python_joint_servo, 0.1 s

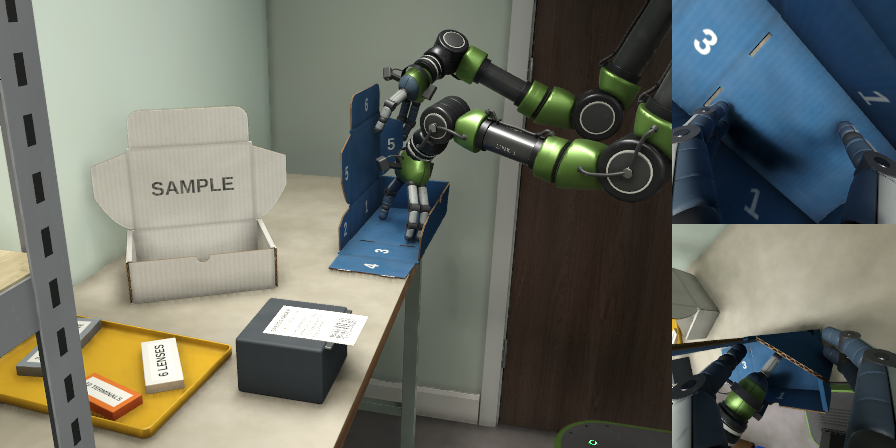R joints 3 17 100 60 -80 103, 652 -107 972, 43 34 -84, -14 -89 -43, 84, tips 0 -51 145, 12 49 147, -12 52 147. L joints -21 13 89 11 -62 142, 598 33 819, 19 16 -97, 61 -79 -1, 120, tips 0 69 145, 12 -67 147, -12 -69 146. Torso joints 616. Base. Camera 371 1319 1279, 25 -91 -33, -96 -27 0
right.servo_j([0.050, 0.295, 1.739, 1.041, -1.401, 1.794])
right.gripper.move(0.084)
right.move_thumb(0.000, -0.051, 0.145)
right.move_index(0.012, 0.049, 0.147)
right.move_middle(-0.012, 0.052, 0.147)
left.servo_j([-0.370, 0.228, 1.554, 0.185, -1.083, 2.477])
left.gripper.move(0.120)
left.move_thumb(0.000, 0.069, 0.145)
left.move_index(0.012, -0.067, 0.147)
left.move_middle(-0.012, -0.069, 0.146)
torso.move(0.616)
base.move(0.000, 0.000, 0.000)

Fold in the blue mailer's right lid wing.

right.servo_j([0.083, 0.406, 1.699, 1.047, -1.589, 1.857])
right.gripper.move(0.083)
right.move_index(0.012, 0.050, 0.147)
right.move_middle(-0.012, 0.049, 0.147)
left.servo_j([-0.354, 0.191, 1.549, 0.240, -0.992, 2.432])
left.gripper.move(0.105)
left.move_middle(-0.012, -0.043, 0.151)
torso.move(0.615)
